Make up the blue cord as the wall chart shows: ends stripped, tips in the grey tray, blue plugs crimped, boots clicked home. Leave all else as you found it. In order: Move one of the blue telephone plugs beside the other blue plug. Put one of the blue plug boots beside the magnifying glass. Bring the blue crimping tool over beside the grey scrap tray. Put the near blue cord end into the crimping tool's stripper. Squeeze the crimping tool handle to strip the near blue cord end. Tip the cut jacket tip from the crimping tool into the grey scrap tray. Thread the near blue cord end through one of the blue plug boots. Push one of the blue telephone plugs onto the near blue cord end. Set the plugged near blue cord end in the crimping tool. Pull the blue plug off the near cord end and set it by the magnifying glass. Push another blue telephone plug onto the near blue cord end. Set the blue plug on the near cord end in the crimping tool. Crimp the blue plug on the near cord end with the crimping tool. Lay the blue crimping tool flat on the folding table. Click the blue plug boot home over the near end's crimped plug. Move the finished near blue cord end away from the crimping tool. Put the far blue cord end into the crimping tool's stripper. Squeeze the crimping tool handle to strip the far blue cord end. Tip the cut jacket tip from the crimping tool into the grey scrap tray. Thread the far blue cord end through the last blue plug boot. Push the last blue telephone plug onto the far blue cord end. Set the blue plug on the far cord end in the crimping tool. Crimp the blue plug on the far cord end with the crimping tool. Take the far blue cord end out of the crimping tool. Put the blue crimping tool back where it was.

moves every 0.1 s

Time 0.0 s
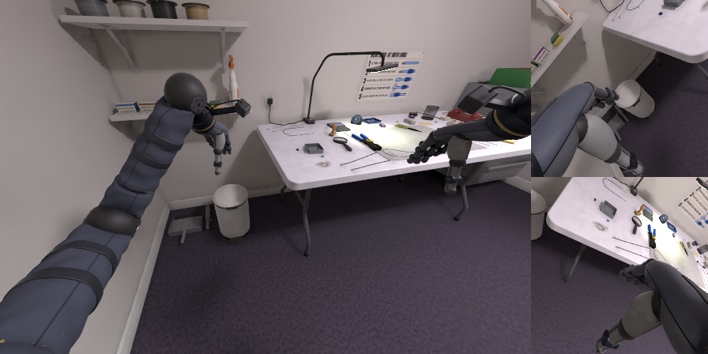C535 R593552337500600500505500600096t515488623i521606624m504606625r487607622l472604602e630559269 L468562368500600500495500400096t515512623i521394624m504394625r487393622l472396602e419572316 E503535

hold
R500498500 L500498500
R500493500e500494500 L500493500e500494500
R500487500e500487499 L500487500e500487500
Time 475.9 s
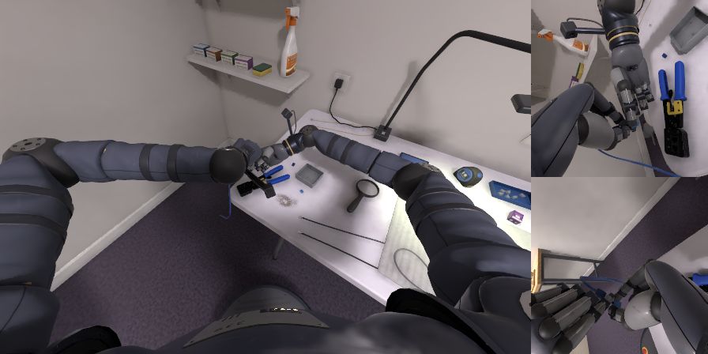C552 R487609351434509425443559557000t516535624i516556625m507544570r490541562l478540556e588581315 L484605350473589536448517417000t515461624i517448626m506456566r490458558l478460553e404557307 E494552

hold
R500500500499501501500t501505499i501496499r500500499
R501500499498503503500m500500499l501500499
R501501499497503503500m500500498r500501498
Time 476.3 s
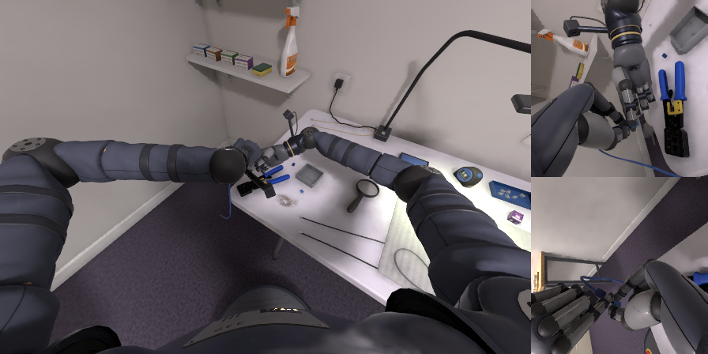C552 R487609351432505427443559557000t516535624i516556626m507544569r490541561l479540556e589582314 L484605350473589536447517417000t516461624i517448626m506456566r490458558l478460553e404557307 E494552

Ri500495498l500500498
Rl500500499
Rt500505499
hold
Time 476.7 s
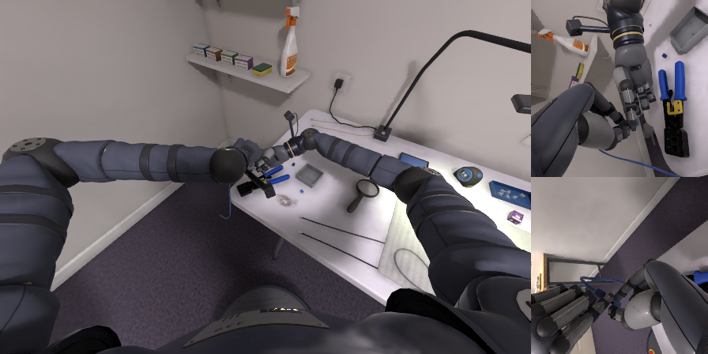C552 R487609351432504427443559557000t515535624i516556625m507544568r490542560l479540555e589583313 L484605350473589536448517417000t516461624i517448626m506456566r490458558l478460553e404557307 E494552

hold
hold
hold
hold
R499499500
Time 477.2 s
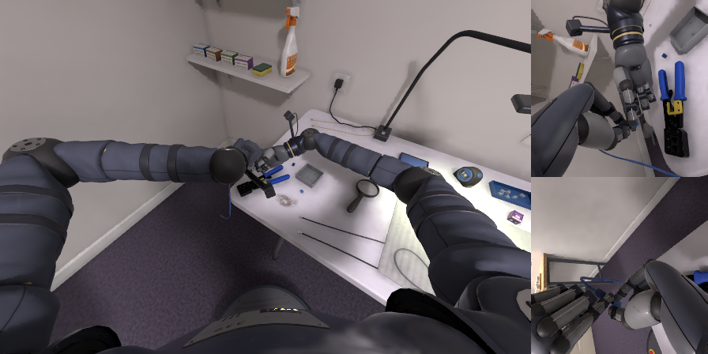C552 R487609351432504427443559557000t515535624i516556625m507544568r490542560l479540555e589583313 L484605350473589536448517417000t516461624i517448626m506456566r490458558l478460553e404557307 E494552

hold
hold
hold
R501499500
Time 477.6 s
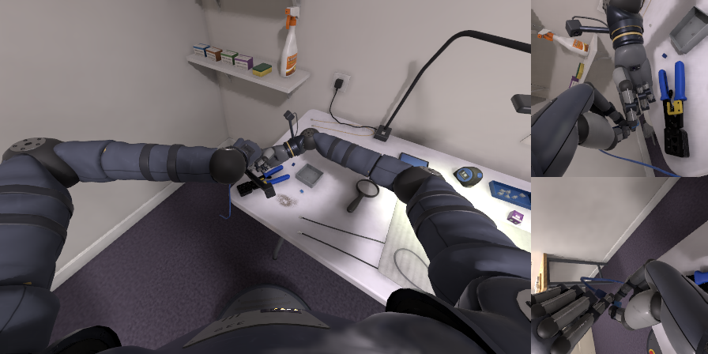C552 R487609351432504427443559557000t515535624i516556625m507544568r490542560l479540555e589583314 L484605350473589536448517417000t516461624i517448626m506456566r490458558l478460553e404557307 E494552

hold
hold
R499500500
hold
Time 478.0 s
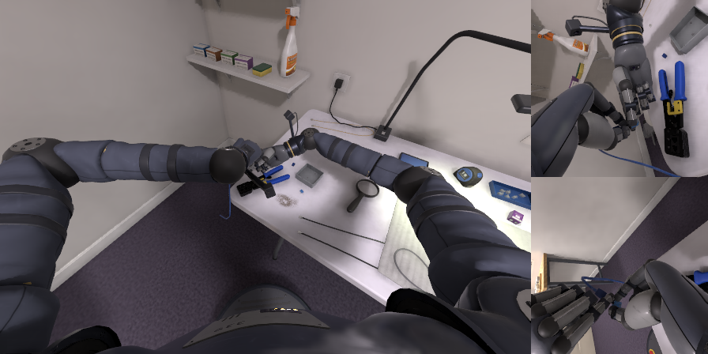C552 R487609351432504427443559557000t515535624i516556625m507544568r490542560l479540555e589583314 L484605350473589536448517417000t516461624i517448626m506456566r490458558l478460553e404557307 E494552

hold
hold
Lt501491498i501507498
Lt501490497i501508497m500500499
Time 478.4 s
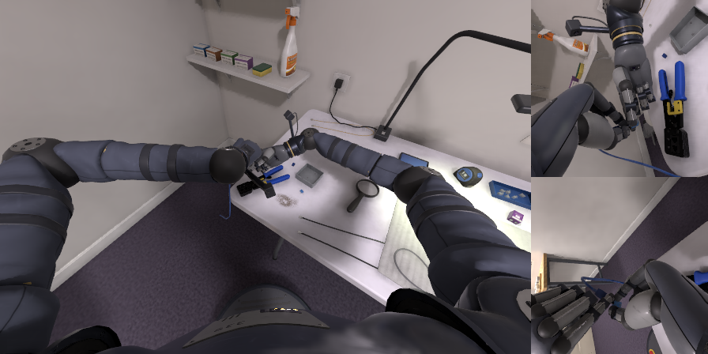C552 R487609351432504427443559557000t515535624i516556625m507544568r490542560l479540555e589583314 L484605350473589536448517417000t515461625i517448626m506456566r490458558l478460553e404557307 E494552

Lr500499499l501499499
Rt502505498i501497499m500500499 Lt502491497m500499498r500499498
Ll500499499
hold
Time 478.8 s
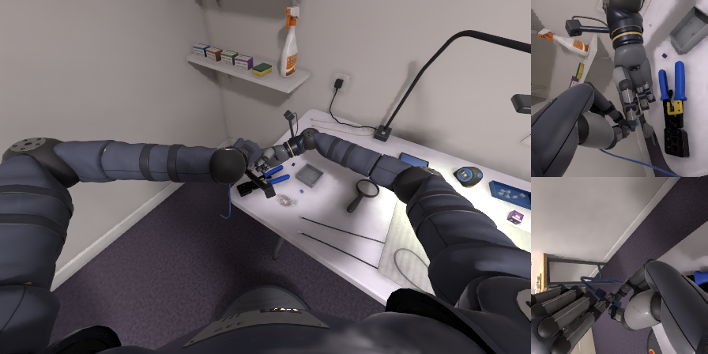C552 R487609351432504427443559557000t515535624i517556625m507544567r490542560l479540555e589583314 L484605350473589536448517417000t515460624i516447626m506455564r490457557l478458552e404557307 E494552

hold
R500501499496505504500t501506499i500495499r500500499
R501502498492509506500t501507498i500494498m500501499l500501499
R501501499493506501500m500501498r500500498l500501498 Lt502491497i502510496
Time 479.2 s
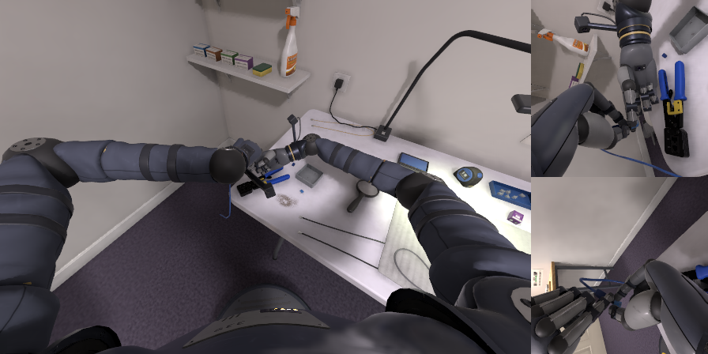C552 R487609351426496432444561557000t515536624i516556625m507544567r490542559l478541554e591586311 L484605350473589536447517417000t515460624i516448626m506455563r490457556l478458551e404557307 E494552

R500499500497501495500i501493498 Lt502492497
R499498501501497494500r499501498 Li502509497
R499498501504495495500 Li501509497
R499498501506495499500
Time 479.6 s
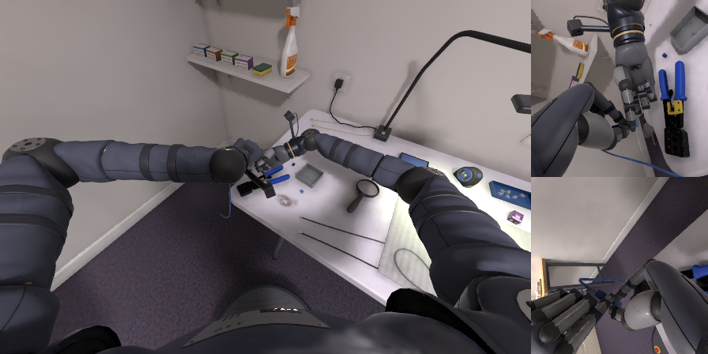C552 R487609351430503429446563556000t515536624i516556626m507545565r490542557l478541553e590582313 L484605350473589536448517417000t515460624i516447626m506455563r490457556l478458551e404557307 E494552

R499499500506495503500
R499500500504498506500
R499501500502500508500
R500501500499503507500 Lt503491497i502510496
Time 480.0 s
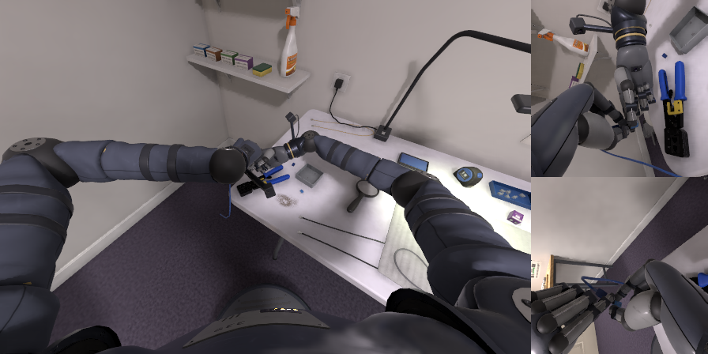C552 R487609351431500428439555558000t515536624i516556626m507545565r490542557l478541553e588585312 L484605350473589536448517417000t515460624i516448626m506455563r490457556l478458551e404557307 E494552

R501501499496504505500 Lt502492498i501509497
R500499499496503499500
R499499500498500494500e502488505
hold
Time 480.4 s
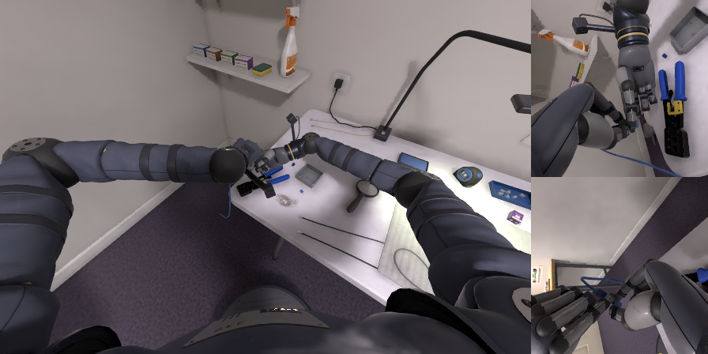C552 R487609351429499430442559557000t515536624i516556626m507545565r490542557l478541553e590585312 L484605350473589536448517417000t515460624i516448626m506455563r490457556l478458551e404557307 E494552

R500499500 Lt503489496i502511496m500500499
Lt503491497i502510496
Lt503492497i502509497
hold
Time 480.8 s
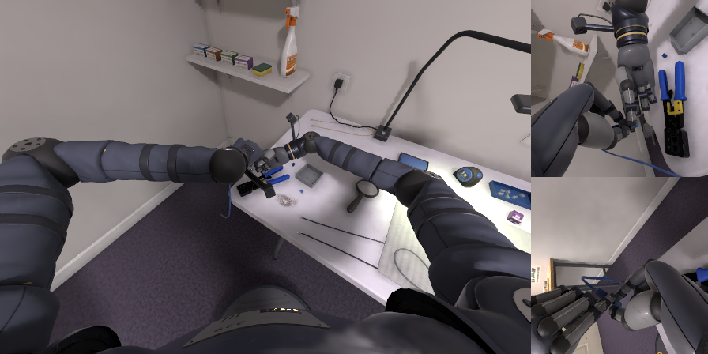C552 R487609351429499429443559557000t514536624i516556626m507545565r490542557l478541553e590585312 L484605350473589536448517417000t515460624i517447626m506455563r490457556l478458551e404557307 E494552

Lt503490497i502511496
R501501500 Lt503488496i502514495
R502503500 Lt503486495i502515494
R503503499 Lt503488496i501514495l500500499
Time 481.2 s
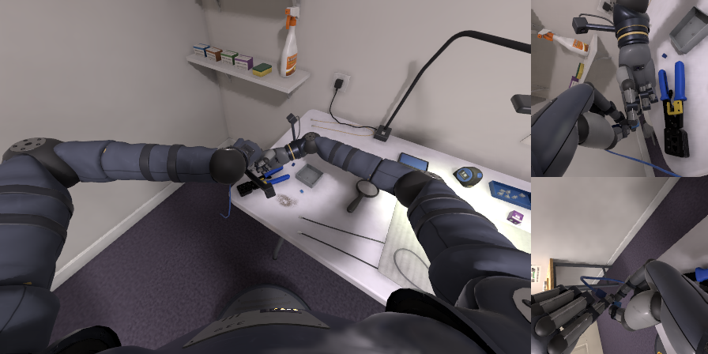C552 R487609351429499429442559557000t515535624i516556626m507545565r490542557l478541553e590585312 L484605350473589536447517417000t516460624i519448626m506455563r490457556l478458551e404557307 E494552

R503504499 Lt502492497i500509496
R505507498 Li499509496
R507509497 Li500508497
R505506498 Lt502488496i500505498
